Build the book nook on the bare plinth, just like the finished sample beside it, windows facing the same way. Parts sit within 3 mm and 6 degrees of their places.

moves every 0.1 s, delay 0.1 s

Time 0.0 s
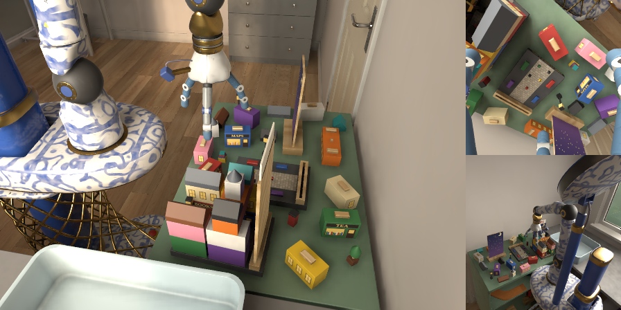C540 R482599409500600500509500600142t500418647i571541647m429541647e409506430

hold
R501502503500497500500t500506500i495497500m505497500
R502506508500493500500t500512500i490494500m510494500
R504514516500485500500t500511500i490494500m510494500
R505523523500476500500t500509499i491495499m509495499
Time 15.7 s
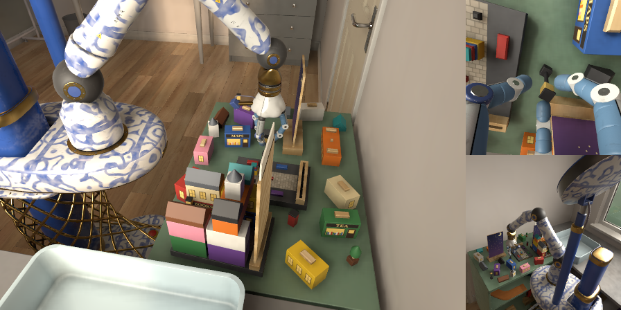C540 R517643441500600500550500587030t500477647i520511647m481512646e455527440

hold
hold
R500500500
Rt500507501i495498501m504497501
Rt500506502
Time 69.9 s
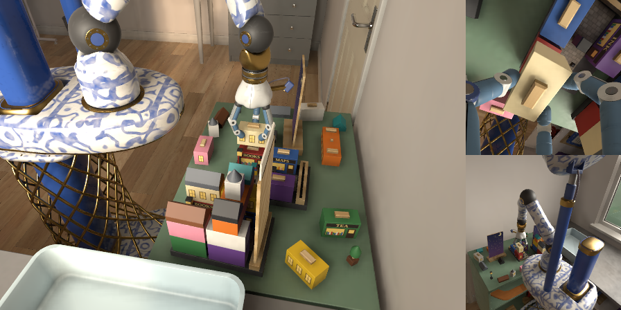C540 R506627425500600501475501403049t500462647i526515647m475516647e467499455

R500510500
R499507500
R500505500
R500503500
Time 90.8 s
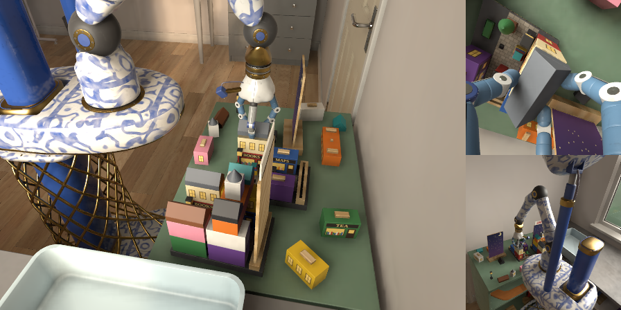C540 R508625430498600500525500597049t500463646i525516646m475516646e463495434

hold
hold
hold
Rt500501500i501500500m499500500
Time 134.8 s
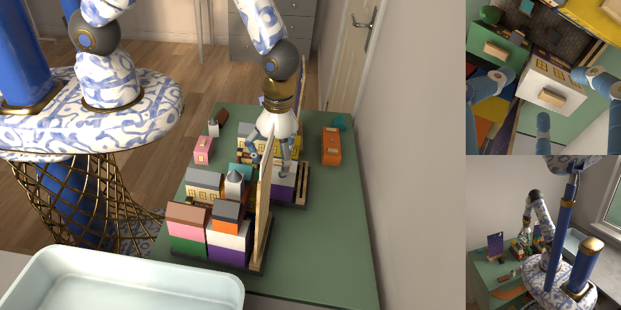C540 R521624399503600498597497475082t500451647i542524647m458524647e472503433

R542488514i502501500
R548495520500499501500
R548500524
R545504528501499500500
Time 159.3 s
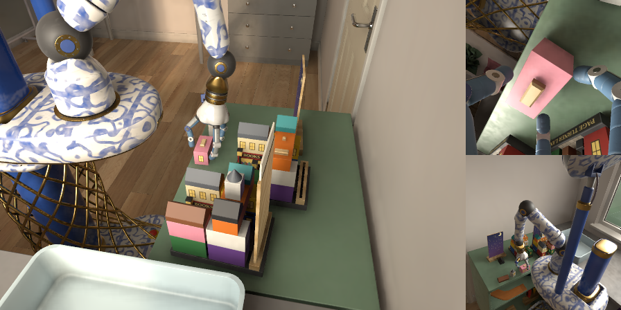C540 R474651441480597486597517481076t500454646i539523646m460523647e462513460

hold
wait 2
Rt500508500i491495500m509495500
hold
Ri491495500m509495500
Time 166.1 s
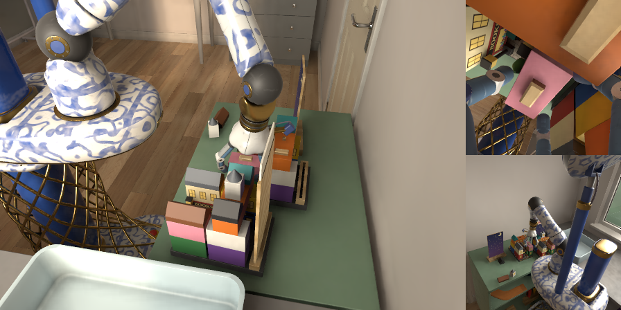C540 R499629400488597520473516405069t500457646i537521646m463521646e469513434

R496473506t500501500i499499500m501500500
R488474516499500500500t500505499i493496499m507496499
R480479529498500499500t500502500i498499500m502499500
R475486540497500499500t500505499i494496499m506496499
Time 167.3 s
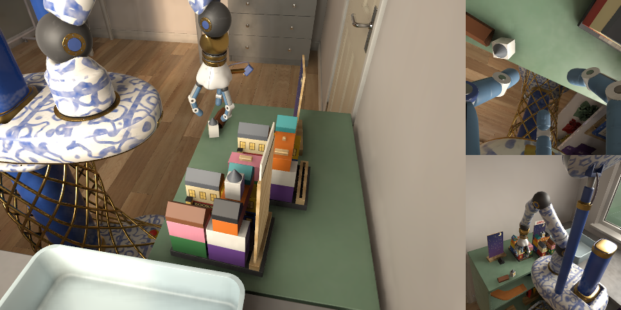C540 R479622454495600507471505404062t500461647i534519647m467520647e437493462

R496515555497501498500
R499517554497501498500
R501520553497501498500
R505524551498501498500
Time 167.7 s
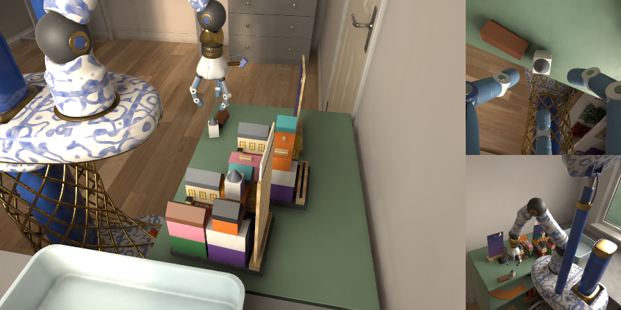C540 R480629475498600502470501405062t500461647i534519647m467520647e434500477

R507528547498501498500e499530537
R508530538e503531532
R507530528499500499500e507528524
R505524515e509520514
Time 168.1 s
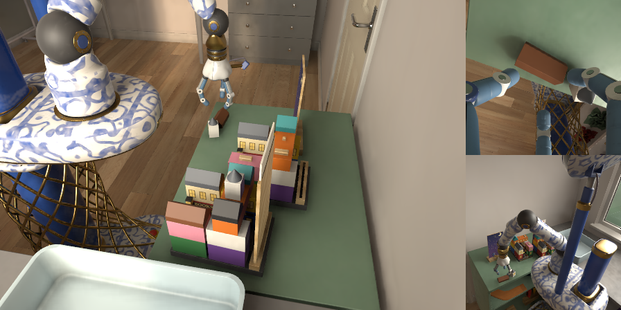C540 R483642491499600499469499405062t500461647i534519647m467520647e435513491

R502516506
R501508501
hold
hold
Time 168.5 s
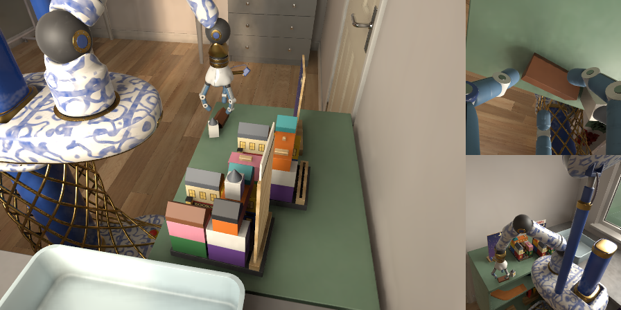C540 R483646493500600499469499405062t500461647i534519647m467520647e437517493

hold
hold
R500507500
R500515500501500499500
R500520500
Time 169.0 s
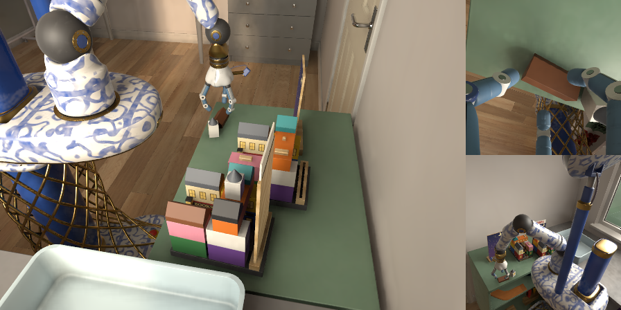C540 R483649493500600500469500405062t500461647i534519647m467520647e439518493

R500521500
R500516500
R500509500
hold
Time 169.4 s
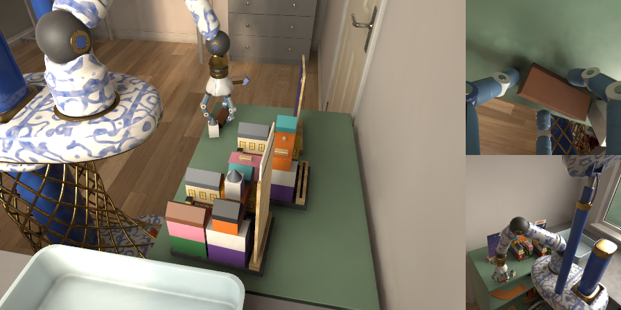C540 R483656493501600500469500405062t500461647i534519647m467520647e443523494

hold
hold
Rt500507500i493496500m507496500
hold
Rm506496500
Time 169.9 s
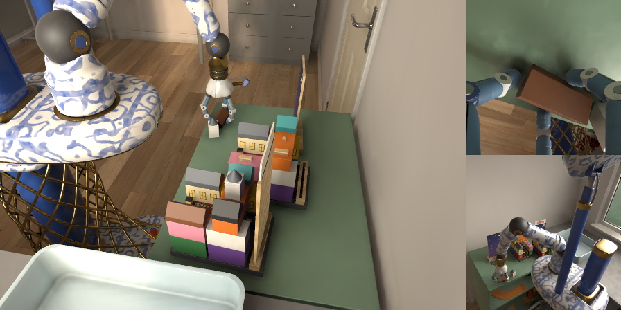C540 R483656493501600500469500405050t500467647i528517647m472517647e443523493

Ri497498500
Rt500502499i496498499m503498499
Ri495497499m504497499
Rt500503499i493496499m506497499
Ri492496498m507497498
Rt500504499i492496498m508497498
Ri491496497m509497497
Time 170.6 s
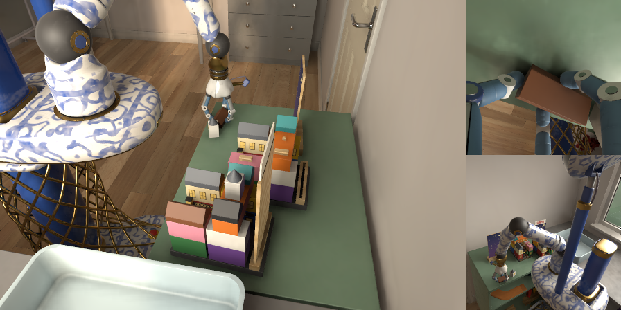C540 R483656493501600500469500405046t500468647i527515647m473515647e443523494

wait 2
R500494500
R500485499
R501473496500498500500
R502462491500495500500
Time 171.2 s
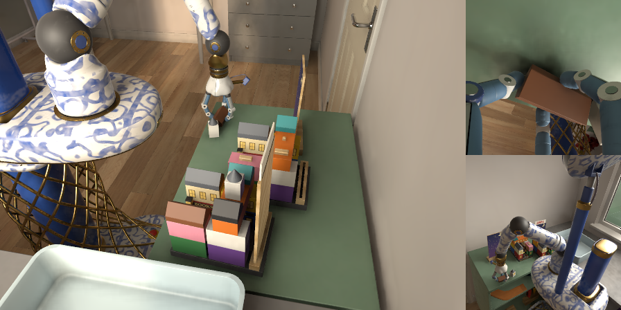C540 R483652493501600500469500405046t500468647i527514647m473515647e440518492

R504456482500490500500
R507456474500486500500
R510459467499482500500
R511463461499480501500
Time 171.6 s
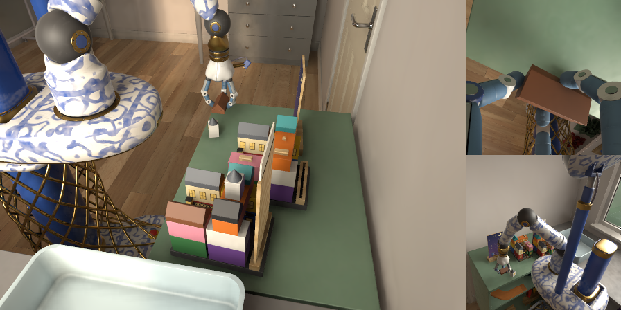C540 R485634484501600501485501401046t500468647i527514647m473515647e436504482

R511467457499477501500
R511471455500476500500
R511475453500475500500
R511477451499474500500
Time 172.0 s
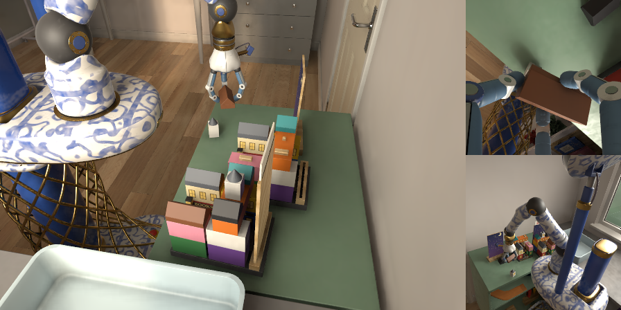C540 R490619463501600501524501403046t500468647i527514647m473515647e436495466

R510481450499474500500
R509484449499473501500
R509487448499473501500
R509489447499472500500e506497476
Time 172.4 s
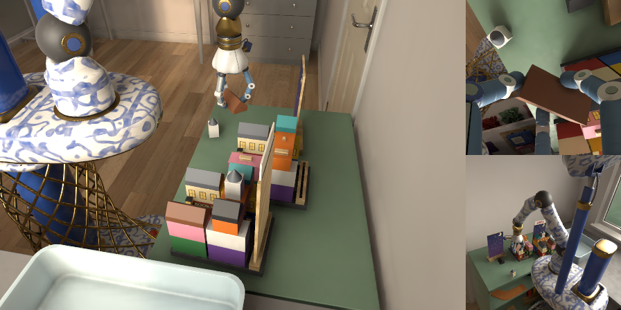C540 R493613444500600500556500417046t500468647i527514647m473515647e438491453

R508492446499472500500
R507496446500472500500
R507502447500472500500
R506508448499473500500
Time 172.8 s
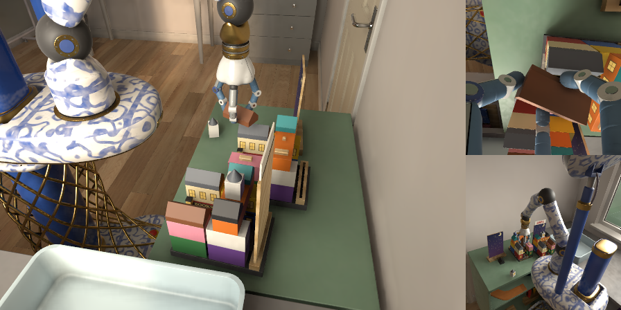C540 R496610421500600501584500446046t500468647i527514647m473515647e443491441

R504516458499478500500
R502520469500483499500
R501519482500490499500
R500514492
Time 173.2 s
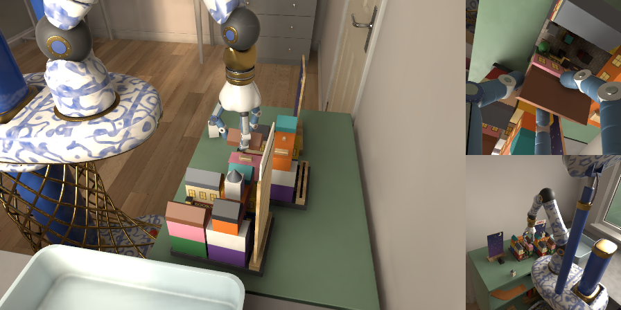C540 R497618403500600500597500474046t500468647i527514647m473515647e450495433

R500507499499499500500
hold
hold
hold
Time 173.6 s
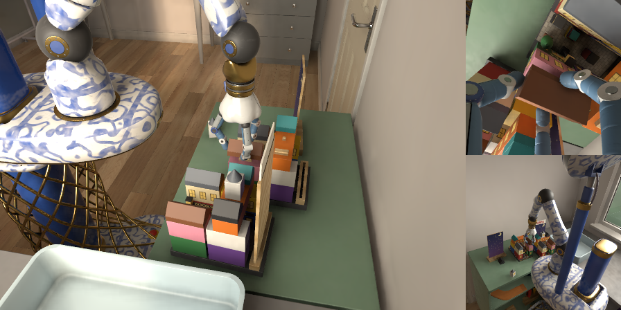C540 R497620403500600500597500475046t500468647i527514647m473515647e451496433

hold
R500505499502500499500
R500510499504501499500
R500511498503501499500
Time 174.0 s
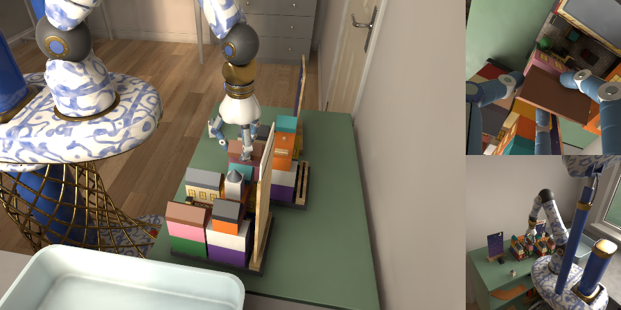C540 R497622403501600502597500475046t500468647i527514647m473515647e452497431

R500509500
R500507500
R500506500
R500504500
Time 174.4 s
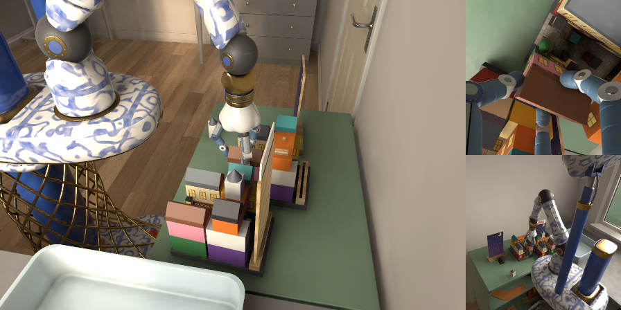C540 R497626403501600503597499475046t500468647i527514647m473515646e454499429

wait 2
Rt500500501i499500500m501500500
Rt500499500i500499500m501500500
Ri501500500m499500500
Rt500499500i501501500m499501500
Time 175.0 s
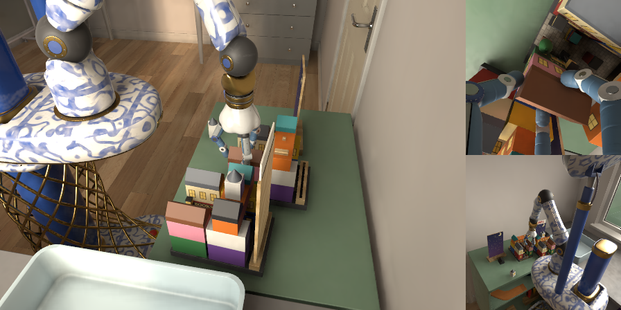C540 R497626403501600503597499475050t500466647i529515647m471515647e454499429

Rt500498500i501502500m498501500
Rt500497500i502502500m498502500
Rt500498500
Ri503502500m498502500
Ri501501500
Ri501501499
Ri500501499
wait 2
R500494500t500497500i502502500m497502500
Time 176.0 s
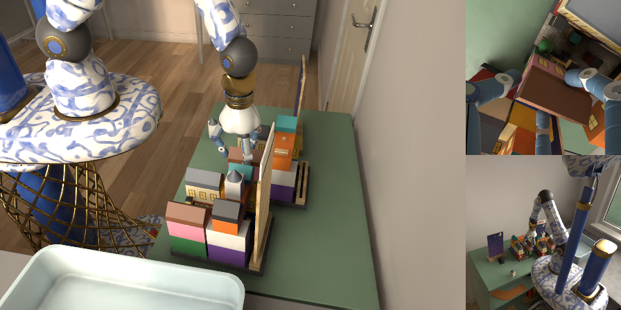C540 R497626403501600503597499475056t500464647i531518646m469518647e454499429

R500487501
R501479505i502501500
R502474511
R506475525500500501500
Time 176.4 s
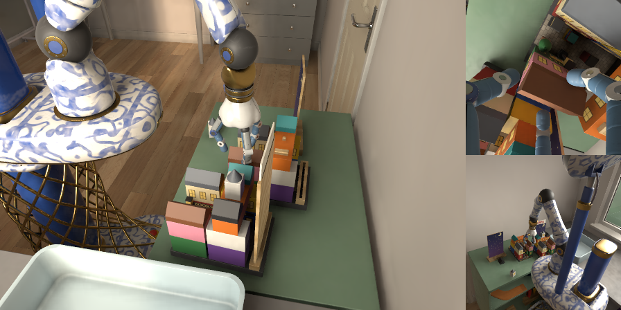C540 R498618405502600503597499475062t500461647i533519646m466519647e449495432

R509479540500500503500
R513487549500499503500
R515493552500499503500
R516500552500500503500e507509527
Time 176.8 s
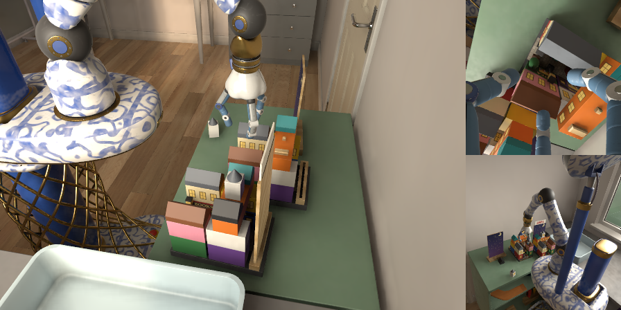C540 R503611424498600503597503475062t500461647i534519646m466519647e447494441

R517506552500500503500
R519512552500500503500
R519517549
R519524545501499502500
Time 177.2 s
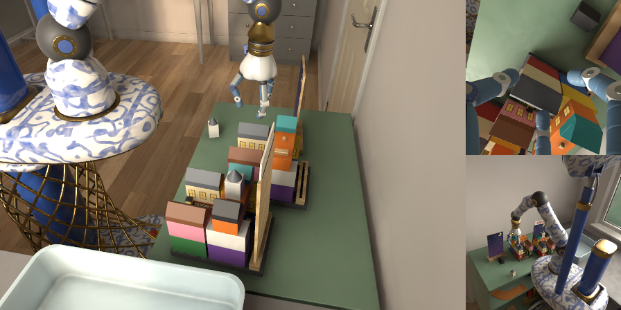C540 R511616446493600502597507475062t500461647i534519646m466519647e453501452

R518531541501499502500
R517539534
R514543528500500501500
R509542518
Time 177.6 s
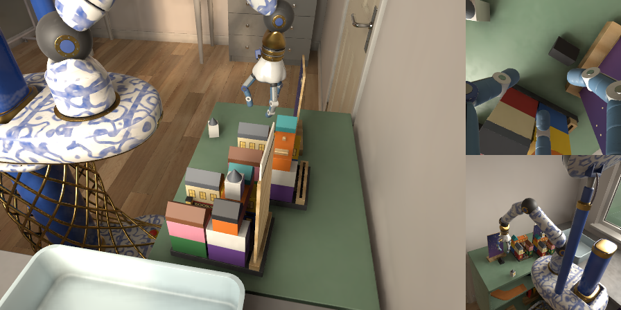C540 R518629460491600502597510476062t500461647i534519646m466519647e464515461

R505539510
R503529503
R501517500
R500507500
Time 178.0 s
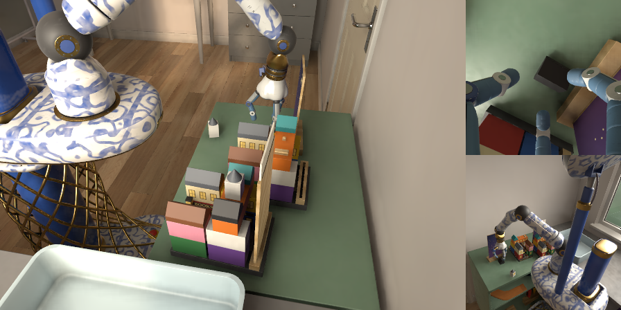C540 R520644464490599502596510476062t500461647i534519646m466519647e469524462

hold
R500500499
R500500499
R500501500
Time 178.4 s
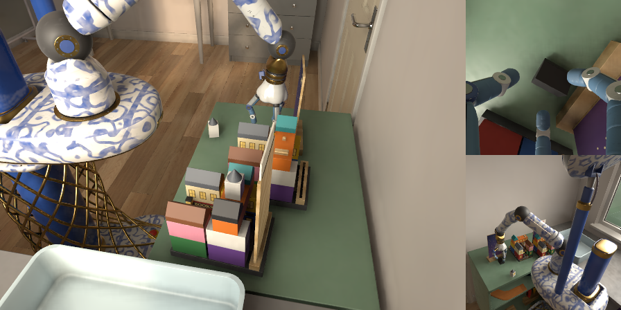C540 R520645464490600502597510476062t500461647i534519646m466519647e469524462

R500508500
R499516500500499500500
R499522500
R500524500
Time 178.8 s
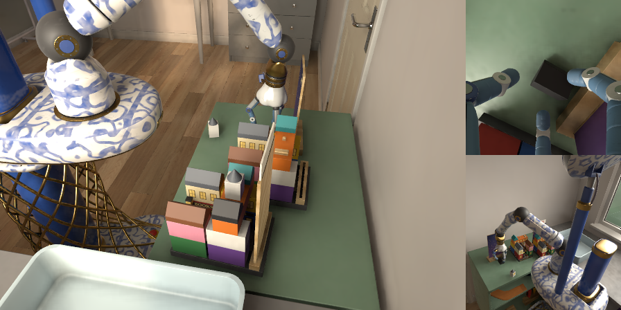C540 R520651464490599502597510477062t500461647i534519646m466519647e471528463

R500518500
R500509500
R500503500
hold
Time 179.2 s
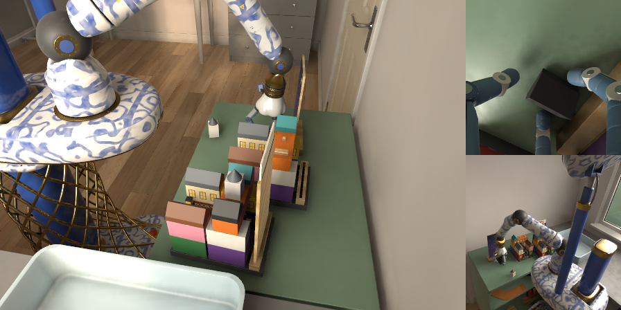C540 R520656464490600502597510477062t500461647i534519646m466519647e473532463

hold
Rt500509501i493496500m503499500
Rm507497500
Rt500509500
Rt500511499
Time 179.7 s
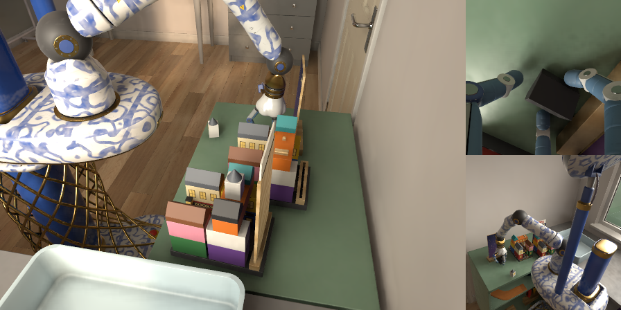C540 R520656464490600502597510477050t500469648i528516646m470518647e473532463

Rt500509499i498499500m504498500
Ri497499500
Ri496498500
Rt500502500i495498500
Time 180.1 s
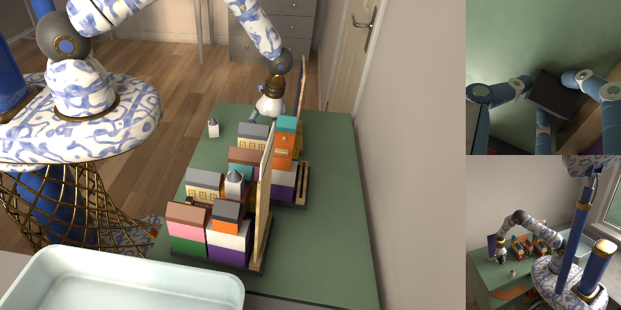C540 R520656464490600502597510477041t500478647i527515647m472516647e473532463

Rt500503499i494498499
Rt500504499i493498499
Rt500505499i493498498
Rt500505498i494498497
R500499500i495498498
R500494500
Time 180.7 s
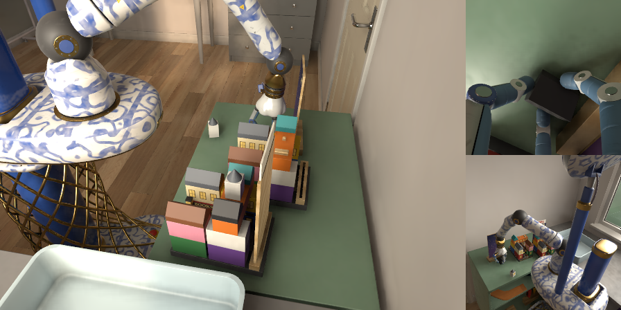C540 R520656464490600502597510477039t500481646i526515647m471517647e473531463

R499487499e495491503
R498474498t500496501i501499500
R496463496t500494502
R493455490t500494502i501499500
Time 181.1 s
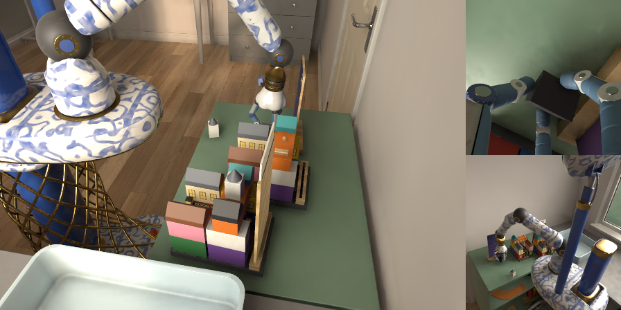C540 R519643463491600502597509477042t500477647i528515647m472516647e469524463

R489452485t500499501
R486452479t500502499i497500499m504498499
R485455474t500503499i495501499m505498500
R485459469
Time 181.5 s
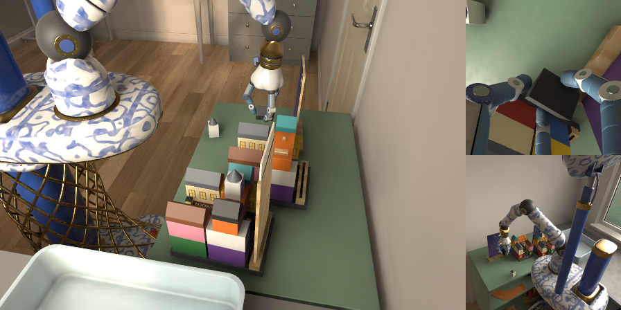C540 R514626455491600503597509477041t500478647i528515647m473515647e459508457

R486462464
R488466459499501501500t500501500i498500500
R491471456i497499500
R495476453i496499499
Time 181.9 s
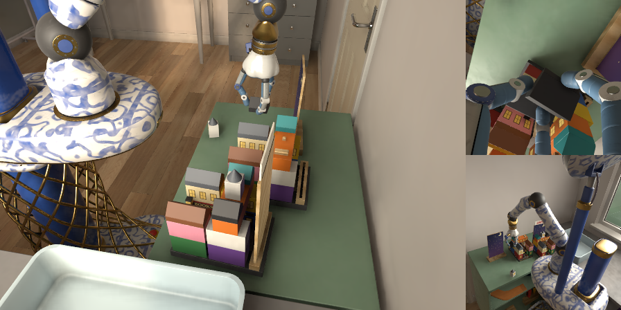C540 R508610436491600502597509476040t500478647i528516647m473515648e451498448

R499479450i494498498
R505484449t500501499i492498498e504501483
R511489449i491498497
R516496450500501501500
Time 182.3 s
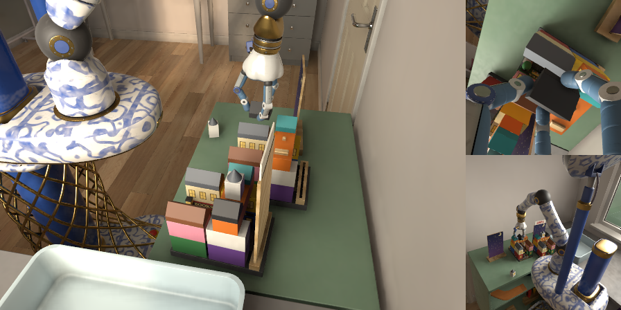C540 R510604414490599502596510476039t500479646i526515646m472515648e452497440

R519502452
R521509460
R519514471
R512515484
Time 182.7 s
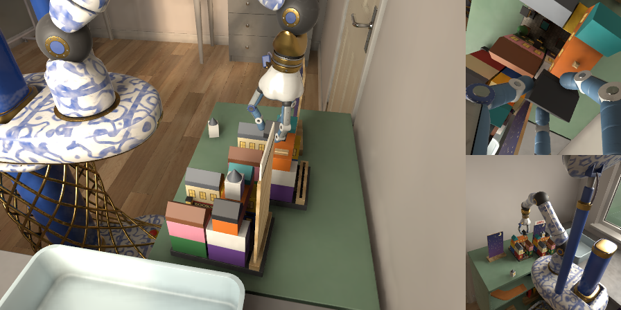C540 R517607400489599503596511475039t500479646i526515646m472515648e461505432

R506512493
R502506498
hold
hold
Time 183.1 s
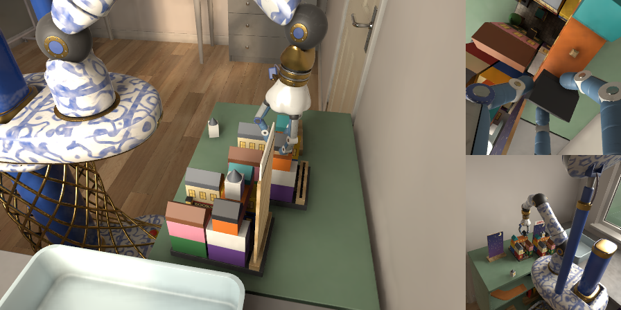C540 R518610398489599502596511475039t500479646i526515646m472515648e463507431

hold
R500501501498497500500
R500503501496494501500
R500506501
R500508500
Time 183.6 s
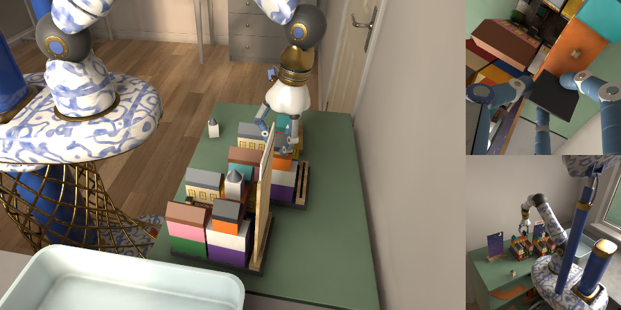C540 R518611398488599498597511480039t500479646i526515646m472515648e464508432

R499508499
R499508500
R500507501
R500506500
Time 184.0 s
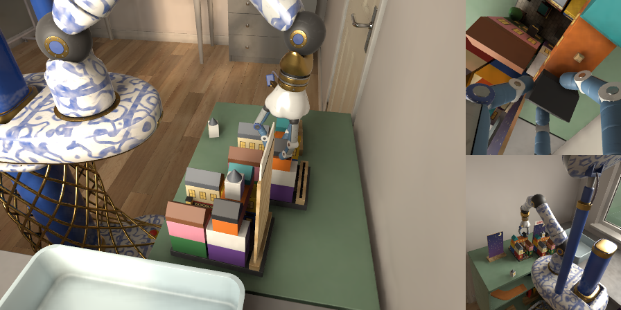C540 R518615398488599498597511480039t500479646i526515646m472515648e465509432

hold
hold
R500501500
hold
Ri500500501m504499499
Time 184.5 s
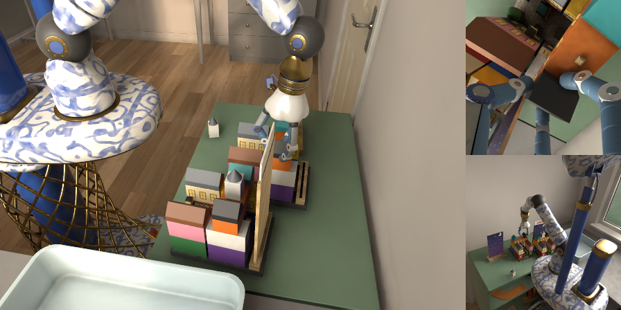C540 R518616398489599498597511480040t500479646i526515646m471515649e465510432

Rm502500500
Rt500499500i500501500m500501500
Rt500498500i501501500m499501500
Rt500498500i502502500m498501500
Rt500497500i503502500m498501500
Rt500493500i506504500m496503499
Rt500486500i513508501m494505499
